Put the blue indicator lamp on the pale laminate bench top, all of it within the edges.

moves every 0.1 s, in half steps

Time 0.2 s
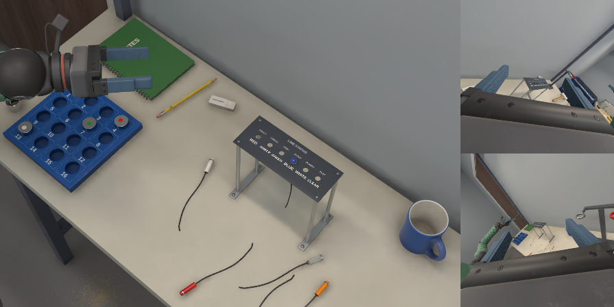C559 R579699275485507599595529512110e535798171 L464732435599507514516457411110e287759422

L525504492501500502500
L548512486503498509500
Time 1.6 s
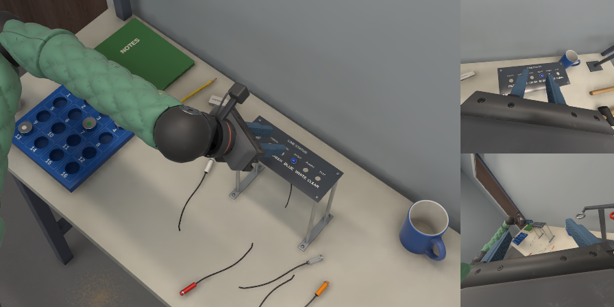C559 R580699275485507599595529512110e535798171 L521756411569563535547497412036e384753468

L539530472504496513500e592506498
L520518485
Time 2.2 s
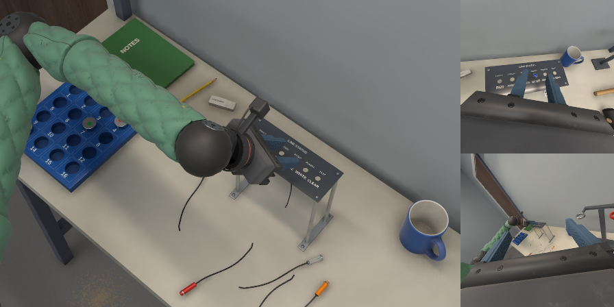C559 R579699275485507599595529512110e535797170 L525760409566565537548500413036e396754468

L504502501500500500496
R499498496 L515512508
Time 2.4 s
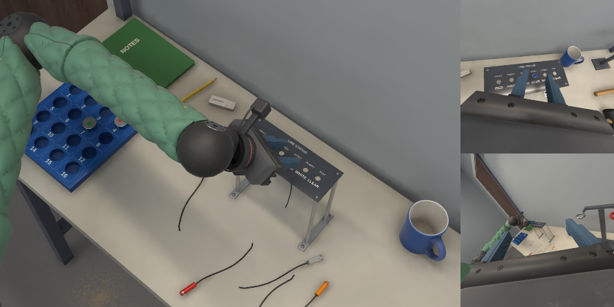C559 R579699275485507599595529512110e535797171 L526761409566565537548500413032e396754468

L518520511500500500493
L518526509
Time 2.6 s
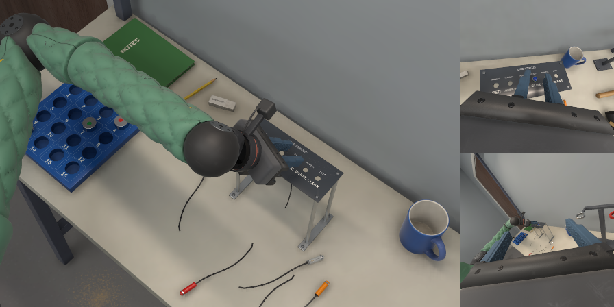C559 R580699275485507599595529512110e535797170 L528763411566565537548500413027e396755468

L513524506498498501500
L505516503
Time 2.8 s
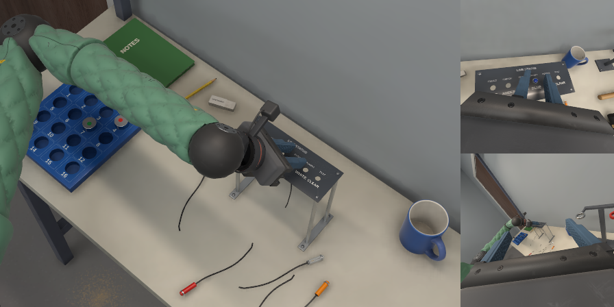C559 R580699275485507599595529512110e535797170 L529766412566566537549500413027e397756468

R497496497 L499510498
hold
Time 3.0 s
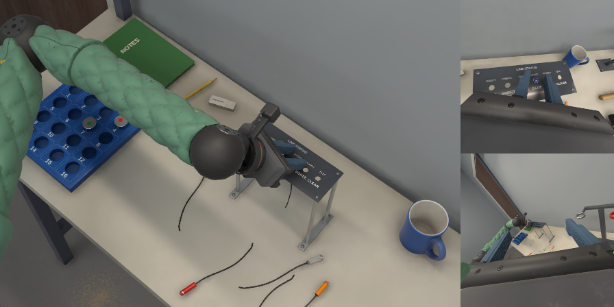C559 R579699275485507599595529512110e535797170 L530768412566566537549499413027e397756468

hold
L499496498500502500472
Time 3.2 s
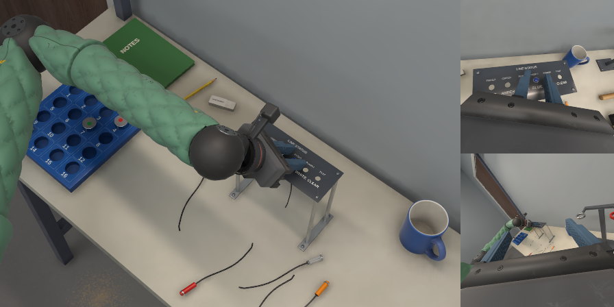C559 R579699275485507599595529512110e535797170 L529768412566566537549499413027e397756468

hold
hold
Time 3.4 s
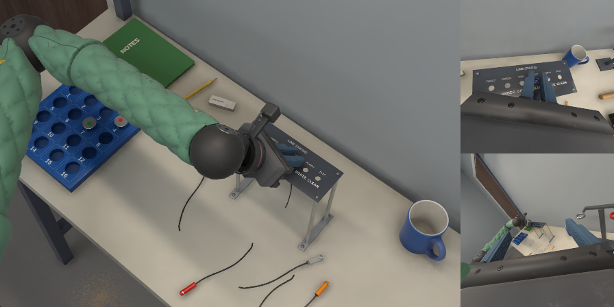C559 R579699275485507599595529512110e535797170 L530767412566566536549499413008e396756468

hold
hold
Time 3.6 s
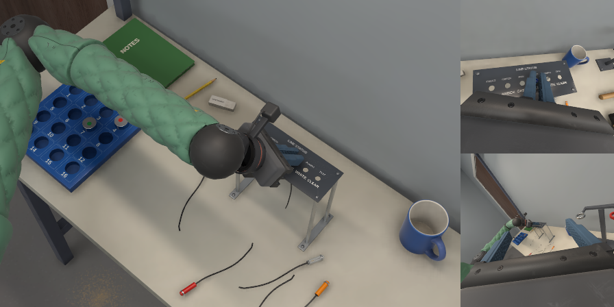C559 R579699275485507599595529512110e535797170 L530768412566566536549499413007e396756468

hold
L497496497
L497488497
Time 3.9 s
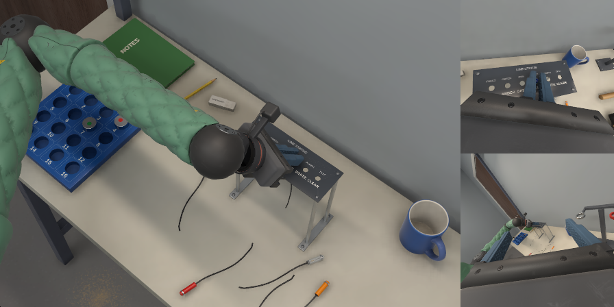C559 R580699275485507599595529512110e535797170 L530767412566566536549499413007e396756468

L497478497
L499462496
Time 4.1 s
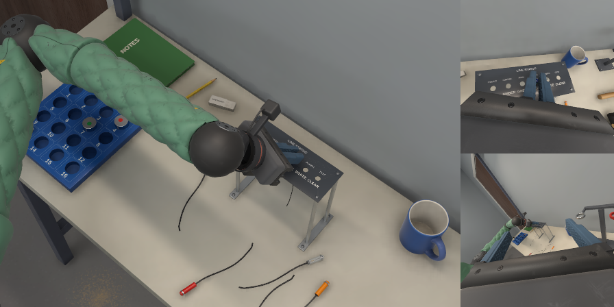C559 R580699275485507599595529512110e535797170 L530766412566566536549499413007e396756468

L499450496
L499452498
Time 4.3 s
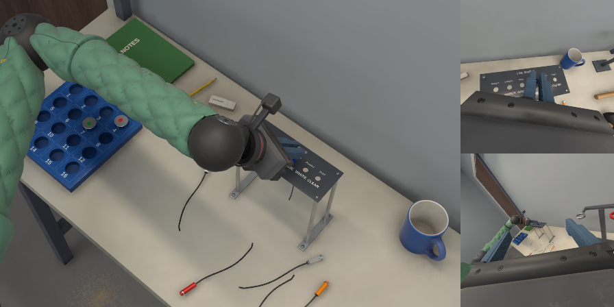C559 R579699275485507599595529512110e535797170 L529761412566566536549499413007e398755468

L499462498
L497476499
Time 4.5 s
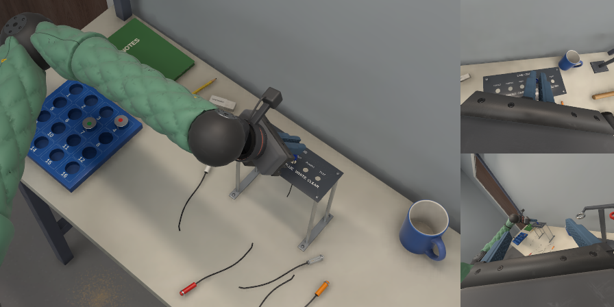C559 R579699275485507599595529512110e535797170 L530757412566566536548499413007e399754468

L497488499
hold
